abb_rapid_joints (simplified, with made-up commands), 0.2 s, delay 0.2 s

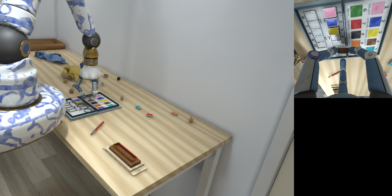R joints -40 32 -24 129 32 24 26, 390 109 66, 0 -1 -100, 81 -59 0, 32, tips 0 -24 146, 21 13 147, -20 12 145. Torso joints 572. Base. Camera -121 -761 517, 65 65 -40, 74 -67 12
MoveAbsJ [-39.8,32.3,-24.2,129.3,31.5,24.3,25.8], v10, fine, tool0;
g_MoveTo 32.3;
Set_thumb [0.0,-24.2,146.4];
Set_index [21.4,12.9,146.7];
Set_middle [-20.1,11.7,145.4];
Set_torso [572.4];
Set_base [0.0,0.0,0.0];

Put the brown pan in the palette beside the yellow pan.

MoveAbsJ [-40.2,34.2,-19.2,131.3,32.5,19.6,22.7], v100, fine, tool0;
g_MoveTo 17.3;
Set_thumb [0.0,-22.5,145.7];
Set_index [19.5,10.7,145.7];
Set_middle [-20.2,11.8,145.3];
Set_base [0.0,-0.1,0.0];
